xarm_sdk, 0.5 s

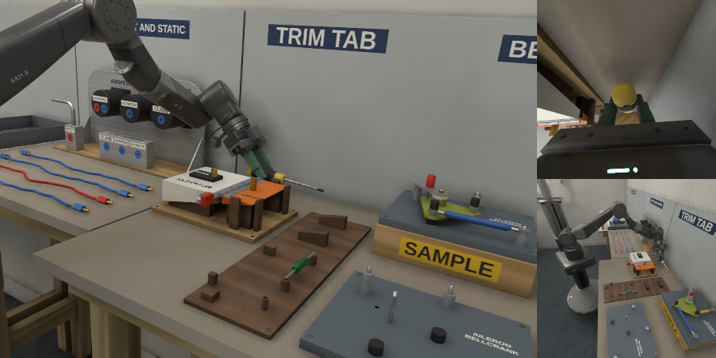R 581 531 55, 59 -32 -74, 48 88 1, 32. Base. Camera 570 -485 345, 2 96 -29, 100 0 8
arm.set_servo_cartesian([580.5, 531.1, 55.2, 179.2, 42.0, 150.7])
arm.set_gripper_position(250)
base.move(0.0, 0.0, 0.0)

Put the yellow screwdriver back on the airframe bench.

arm.set_servo_cartesian([589.9, 536.2, 19.1, 179.7, 41.9, 152.4])
arm.set_gripper_position(0)
base.move(-0.1, -0.1, 0.0)
